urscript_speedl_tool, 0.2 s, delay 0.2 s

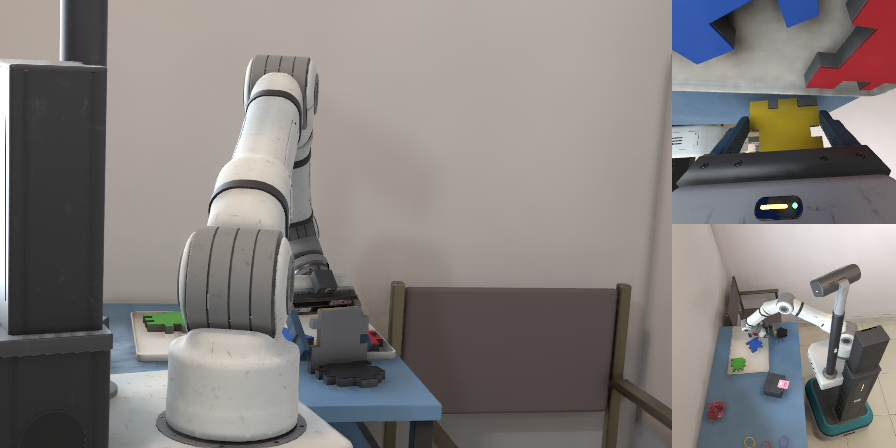R 22 461 1671, 34 66 -67, 89 1 45, 96. Base. Camera 1278, 1 16 99, 100 -5 0

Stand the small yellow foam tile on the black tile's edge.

speedl(in_tool([0.002, -0.001, -0.008, 0.00, 0.00, 0.00]), a=5)
rq_move(11)
set_base([0.000, 0.000, 0.00])
